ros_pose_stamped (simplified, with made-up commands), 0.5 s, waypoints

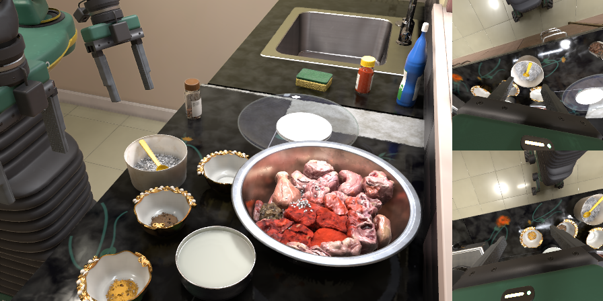R 482 -362 252, 0 0 -100, 0 100 0, 110. L 447 -19 196, 32 -19 -93, 50 87 0, 70. Base. Camera 903 -746 640, -26 77 -59, 95 32 -1
right_pose: {position: {x: 0.4816, y: -0.3616, z: 0.2521}, orientation: {x: -0.001, y: -1.000, z: 0.001, w: 0.001}}
right_gripper: {position: 0.1100}
left_pose: {position: {x: 0.4467, y: -0.0194, z: 0.1962}, orientation: {x: 0.253, y: 0.948, z: -0.051, w: 0.184}}
left_gripper: {position: 0.0702}
base: {forward: 0.0000, left: 0.0000, turn_left: 0.000}

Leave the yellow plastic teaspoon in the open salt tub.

finished: true
